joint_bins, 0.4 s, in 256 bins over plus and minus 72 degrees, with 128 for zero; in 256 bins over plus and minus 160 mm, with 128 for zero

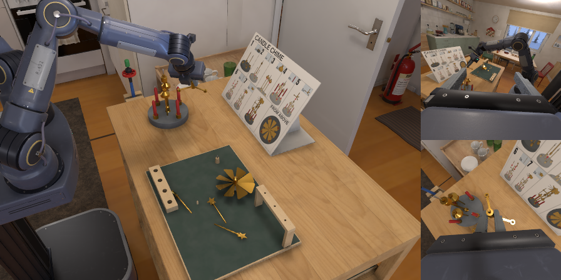R joints -48 58 -65 81 -112 -59 -84, 613 -71 210, 34 45 -82, 80 -60 0, 14. L joints -41 -33 -68 100 37 93 92, 286 294 459, 35 -93 -9, -92 -36 13, 110. Torso joints 576. Base. Camera 260 -1010 827, 30 68 -66, 91 -42 -1

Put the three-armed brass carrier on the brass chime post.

123 126 136 113 117 103 115 25 128 128 128 128 128 128 128 255 128 128 128 128
